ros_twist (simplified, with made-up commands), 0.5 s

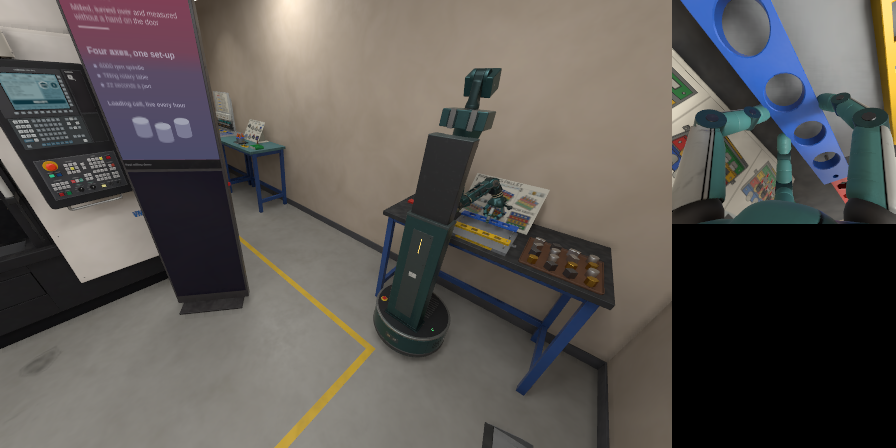R 361 -206 65, -2 1 -100, -49 87 1, 53, tips 0 -27 149, 44 25 153, -23 13 149. Base. Camera -1334 -395 775, 65 58 -50, 68 -73 4

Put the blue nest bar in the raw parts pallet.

twist: {linear: {x: 0.006, y: -0.001, z: -0.020}, angular: {x: 0.02, y: 0.05, z: 0.00}}
gripper: {position: 0.038}
thumb: {thumb_x: 0.000, thumb_y: 0.000, thumb_z: 0.000}
index: {index_x: 0.000, index_y: 0.000, index_z: 0.000}
middle: {middle_x: 0.000, middle_y: 0.000, middle_z: 0.000}
cmd_vel: {linear: {x: 0.000, y: 0.000}, angular: {z: 0.000}}
